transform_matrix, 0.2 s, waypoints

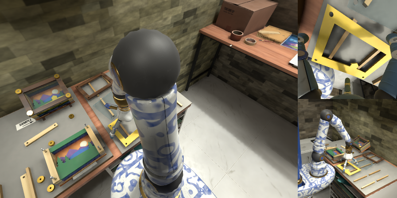R 341 -49 36, 0 0 -100, 8 -100 0, 142, tips 0 -99 135, 86 50 135, -86 50 135. Base. Camera 0 103 663, 50 -40 -77, -63 -78 0
matrix: 0.997 0.077 -0.003 0.341 0.077 -0.997 -0.004 -0.049 -0.003 0.004 -1.000 0.036; gripper: 0.142; thumb: 0.000 -0.099 0.135; index: 0.086 0.050 0.135; middle: -0.086 0.050 0.135
base: 0.000 0.000 0.000

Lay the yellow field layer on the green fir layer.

matrix: 0.997 0.080 0.004 0.341 0.080 -0.997 0.002 -0.049 0.004 -0.002 -1.000 0.023
